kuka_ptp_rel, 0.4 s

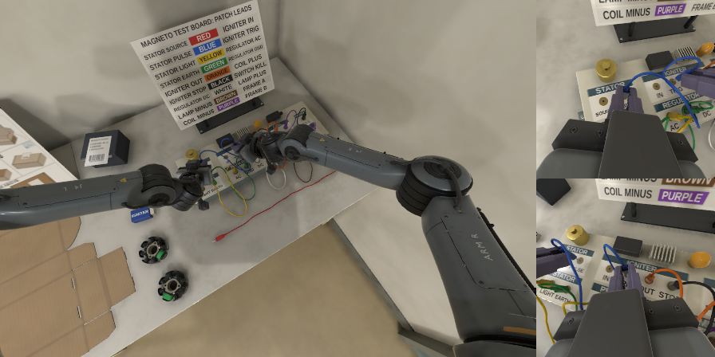R joints 70 17 -95 75 -25 -13 81, 629 83 85, 45 59 -67, 79 -61 0, 11. L joints 87 43 -122 110 -29 -55 139, 566 204 84, 74 4 -67, 5 -100 0, 11. Torso joints 427. Base. Head -3 66. Camera 219 -3 737, 40 -2 -92, -5 -100 0

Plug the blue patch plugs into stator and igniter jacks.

R: PTP_REL {A1 -0.19, A2 -0.09, A3 -0.03, A4 -0.15, A5 0.15, A6 -0.01, A7 -0.14}
R: GRIP(0.0)
L: PTP_REL {A1 -0.17, A2 -0.14, A3 -0.01, A4 -0.04, A5 0.02, A6 -0.42, A7 0.10}
L: GRIP(0.0)
